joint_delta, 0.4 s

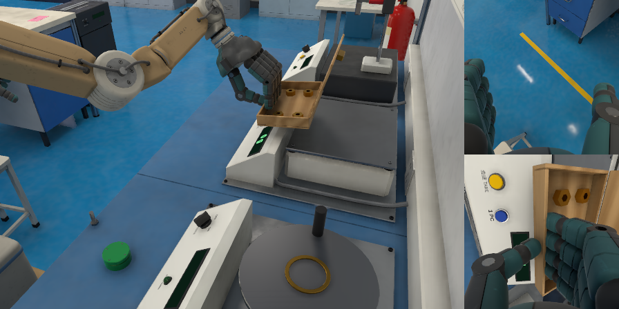R joints 37 44 63 0 -96 74, 569 -700 980, 0 -64 -77, 1 -77 64, 0, tips 0 -14 178, 43 12 183, 14 12 183, -14 12 183, -43 12 183. L joints 6 32 99 56 -61 52, 576 295 872, 60 -42 -68, -64 -77 -8, 156, tips 0 97 180, 43 -93 183, 14 -93 183, -14 -93 183, -43 -93 183. Torso joints 560. Camera -297 -936 1426, 76 30 -58, 35 -94 -2

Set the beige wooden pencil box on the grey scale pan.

R523562347561677389499t500521490i500490496m500490496r500490496l500490496 L500500498501500499500
